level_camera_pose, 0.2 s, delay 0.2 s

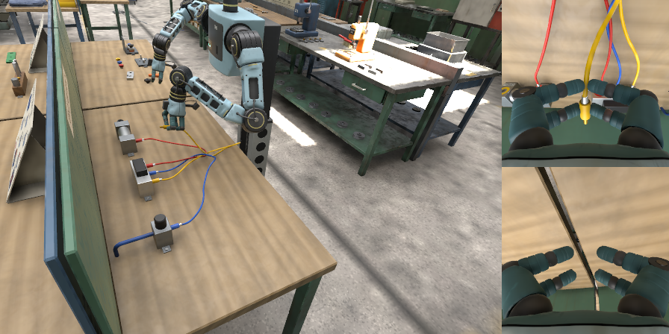R -464 633 1547, -24 97 -1, 22 4 -97, 26, tips 19 -21 109, 19 21 109, -19 20 109, -19 -20 109. L -263 605 1008, -21 97 -10, 47 1 -88, 2, tips 19 10 109, 19 -8 108, -19 -13 108, -19 12 108. Base. Camera 757, 5 60 80, 100 -8 0
R384658637476597499522504403026t500500500i500500500m500500500r500500500 L434651502479597490547501412002t500500500i500500500m500500500r500500500 B500500500

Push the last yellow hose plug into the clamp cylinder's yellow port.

Rt500499500r500499500 L434651503479597491547502412000t500491493i500513489m500512491r500488491
